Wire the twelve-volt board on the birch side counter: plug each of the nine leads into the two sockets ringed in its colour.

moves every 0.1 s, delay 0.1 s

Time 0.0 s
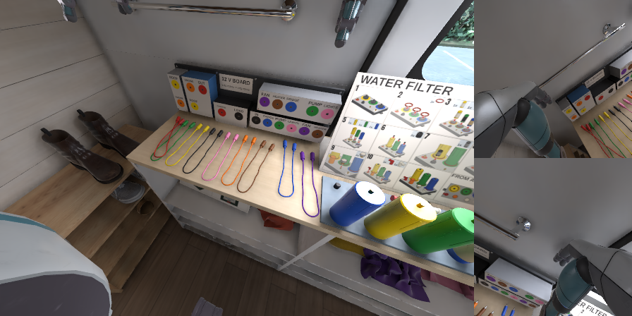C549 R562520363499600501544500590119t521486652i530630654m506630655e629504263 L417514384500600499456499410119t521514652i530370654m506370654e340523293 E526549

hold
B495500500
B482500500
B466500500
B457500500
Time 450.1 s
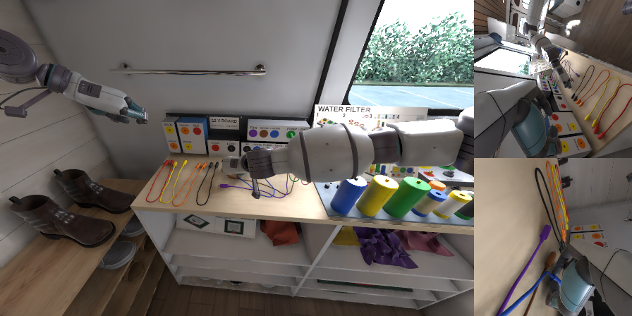C535 R503612387522568569405500531002t524542633i528572634m509556579e618534310 L418553374506576564400500509013t524466633i526418635m509446593e335533250 E500535

R501479503499500500500t503518491i503485492e501482498
R500467501497498501500t502516492m500500499e503471495
R500457500495497502500t502512495i501487494e503459492 Le499501500
R502451501493496502500t502510496i498489495
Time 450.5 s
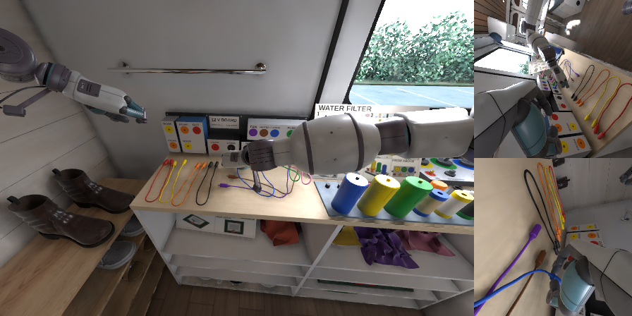C535 R503604387522570568405500530000t524545632i531572635m509556580e618527308 L418552374506577564400500509013t524466633i526418635m509446593e335533250 E500535

R506451503491496502500t504512495i499487493
R512454505490495502500t504514493i502485492
R523462507489495502500t504516492i503484491e510461479
R533471509489495503500t503517491i503483490e521489480
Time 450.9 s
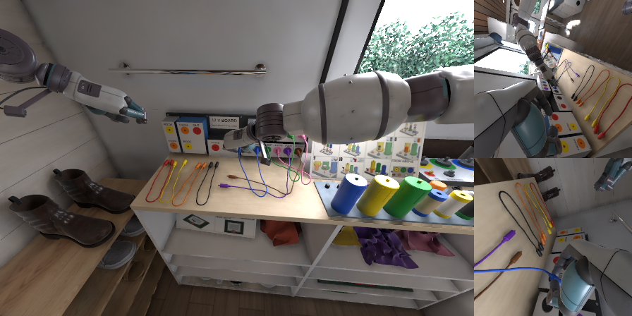C535 R506584388515578561403500523000t524544633i527572635m509556579e621504300 L418553374506577564400500509013t524466633i526418635m509446593e335533250 E500535

R541484510489495503500e529516483
R547495512489495502500e531529485
R549503513490495501500e525528488
R548504512490495501500t506516493e521525489
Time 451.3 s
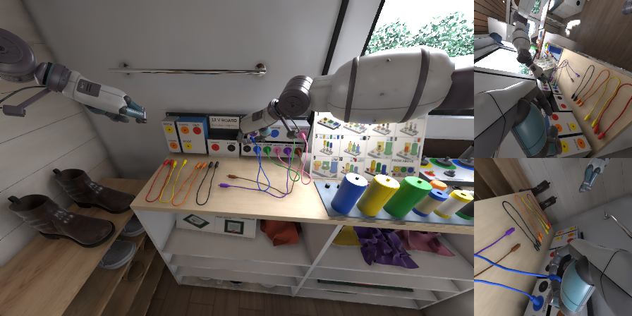C535 R520578391509586551401500517000t522545632i535571635m509556579e630509295 L417552374506576564400500509013t524466633i526418635m509446593e335533250 E500535

R543504510492496501500e516520491
R537504508493497501500t507515493i496484490e511516494
R526503507495498500500
R517502505496498500500t506513494i498485491
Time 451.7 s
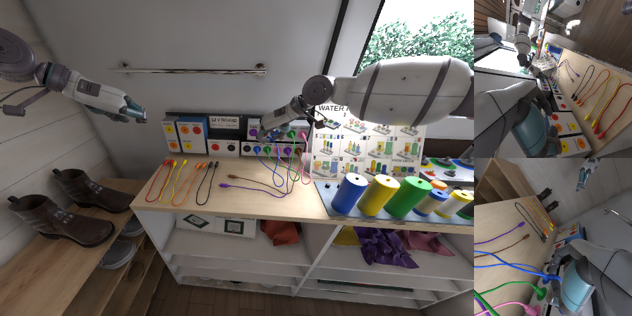C535 R537579395504591541401500511000t522545632i532572635m509556579e637518291 L417552374506577564400500509013t524466633i526418635m509446593e335533250 E500535

R507502502t504510496i502490494m500500498
R503501501t503507498i502493496
Rt502507497m500500499
Rm500500501
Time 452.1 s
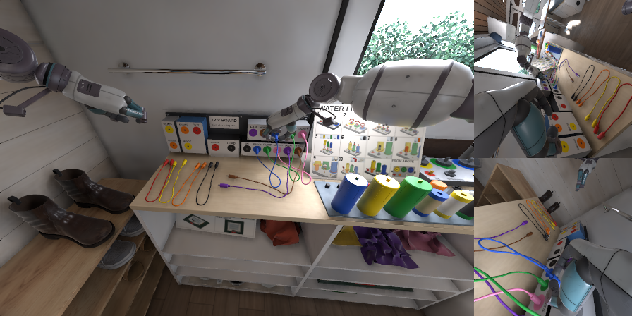C535 R542580396503592538400500509001t526543633i527572635m509556577e638520291 L418552374506577564400500509013t524466633i526418635m509446593e335533250 E500535

hold
hold
hold
hold
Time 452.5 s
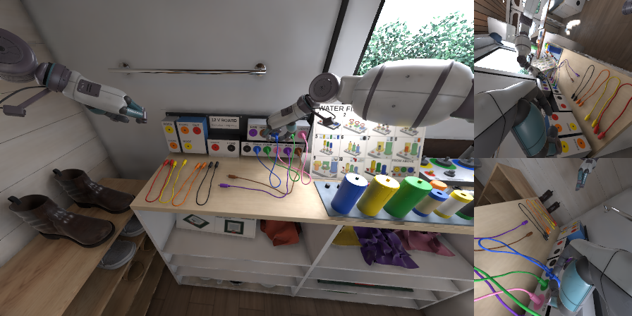C535 R542580396503592538400500509001t526543633i528572635m509556578e638520291 L418552374506577564400500509013t524466633i526418635m509446593e335533250 E500535

hold
hold
R499500505499499500500
R498499510499497500500
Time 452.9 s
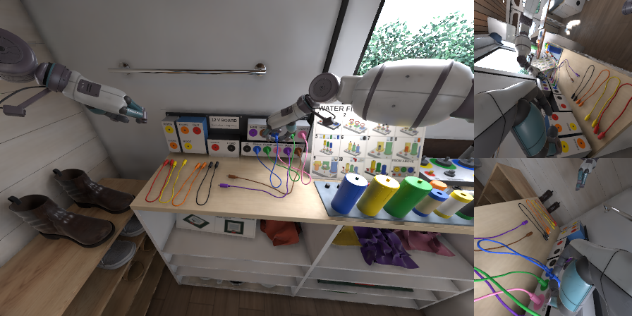C535 R542580396503592538400500509001t526543633i528572635m509556578e638520291 L418552374506577564400500509013t524466633i526418635m509446593e335533250 E500535

R498499512499497500500
R499500510499498500500
R501500508
R501500506
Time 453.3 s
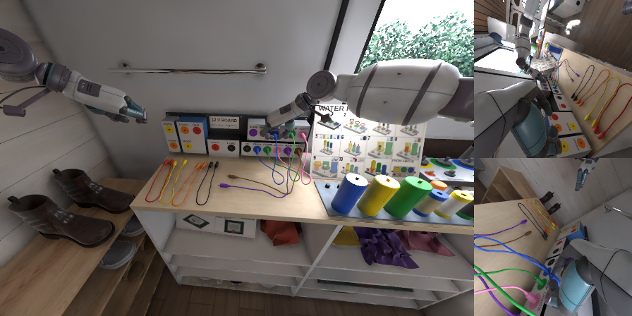C535 R542580400502593537400500505001t526543633i528572635m509556578e635522294 L418552374506577564400500509013t524466633i526418635m509446593e335533250 E500535

hold
hold
Rt500508497i501491495
Rt500507497i501492495
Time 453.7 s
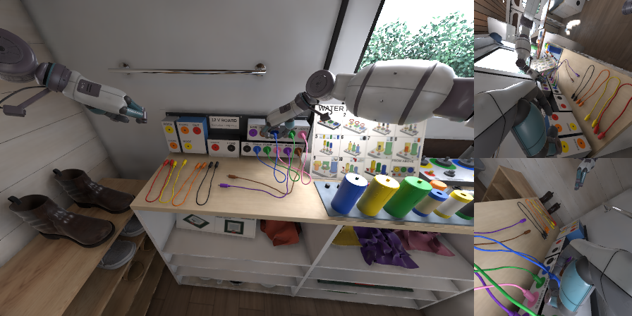C535 R542580401502593537400500505001t526543633i528572635m509556578e635522295 L418552374506577564400500509013t524466633i526418635m509446593e335533250 E500535

hold
Rt501509496i502490494
R500500501t500508497i501491495
R500500503i501492496
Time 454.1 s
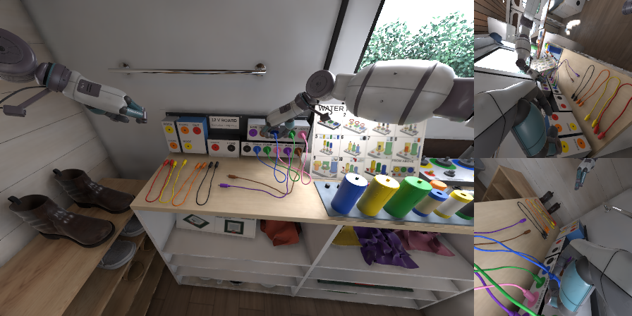C535 R542580401502593537400500505001t526543633i527572634m509556578e635522295 L418552374506577564400500509013t524466633i526418635m509446593e335533250 E500535

R500500505
R500500505t501510496i502490495e496497503
Rt500512495i502488494
Rt501514494i503487492
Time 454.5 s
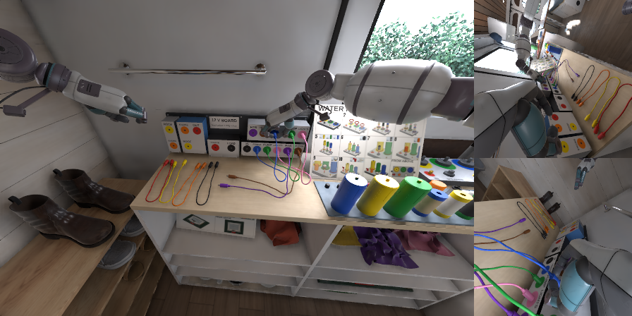C535 R542580402502593537400500505001t527543633i527572634m509556578e634522296 L418552374506576564400500509013t524466633i526418635m509446593e335533250 E500535

Rt500516493i503485491
Rt500517492i503484490
hold
Ri502483490
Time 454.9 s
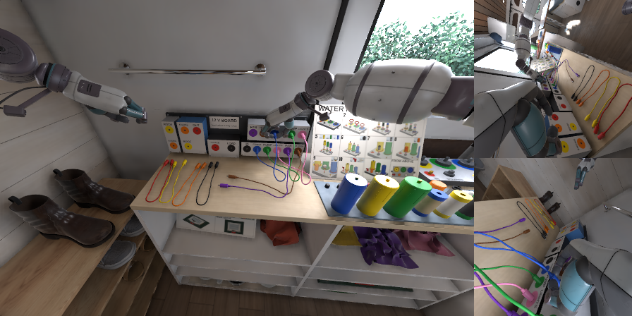C535 R542580403502593537400500505000t527543633i531571634m509556578e634522296 L418552374506577564400500509013t524466633i526418635m509446593e335533250 E500535

hold
hold
hold
hold
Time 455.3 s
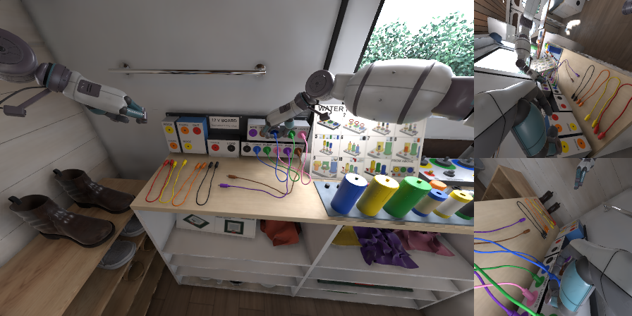C535 R542580402502593537400500505000t526543633i529571634m509556578e634522296 L418552374506576564400500509013t524466633i526418635m509446593e335533250 E500535

hold
hold
R500500504
R500500505t502525487i503477485m500500501
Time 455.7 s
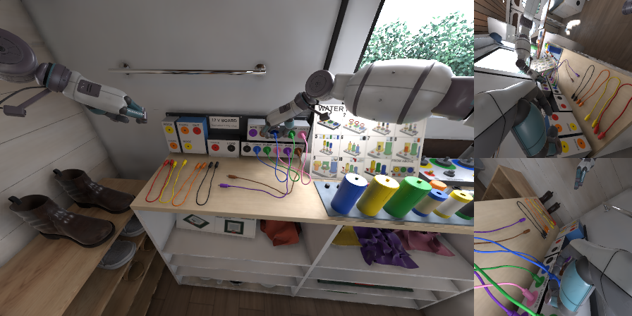C535 R542580402502593537400500505000t526543633i529571634m509556578e634522296 L417552374506576564400500509013t524466633i526418635m509446593e335533250 E500535

R500500506t503527485i504476483
R501500508i504475482
R502500509t503527484
R502500509
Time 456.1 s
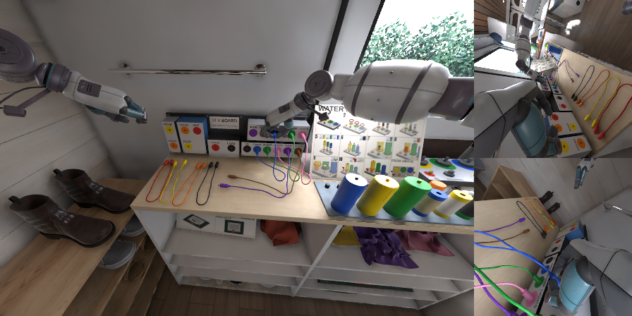C535 R542580403502593537400500505000t527544633i527572634m509556579e633522296 L418552374506576564400500509013t524466633i526418635m509446593e335533250 E500535

Rt502527485
hold
R501500504
R501500502
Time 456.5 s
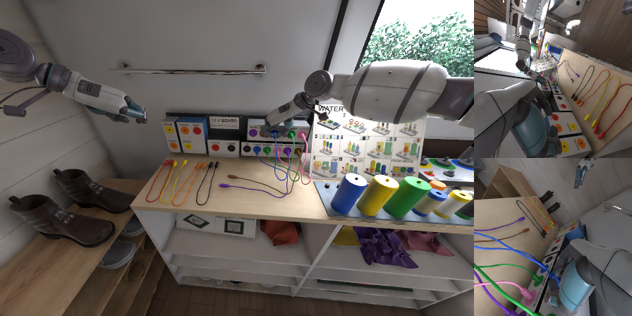C535 R542580404502593537400500505000t527544633i528571634m509556579e633522297 L418552374506576564400500509013t524466633i526418635m509446593e335533250 E500535

hold
R501500502
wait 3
Rt501514493i503486492
Rt501500500i500499500
